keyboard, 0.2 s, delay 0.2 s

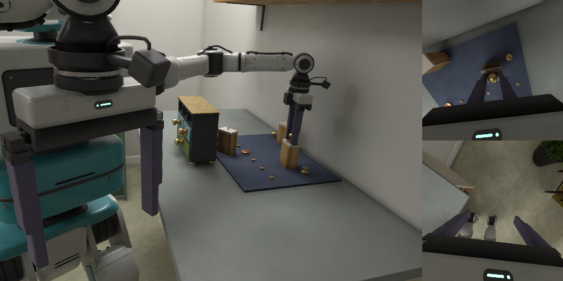R -115 237 319, 0 100 0, -70 0 -72, 128. L 305 383 1061, 0 100 0, 12 0 -99, 34. Base. Camera 497, 2 36 93, 100 -6 0

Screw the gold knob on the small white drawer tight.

L> d1 q23
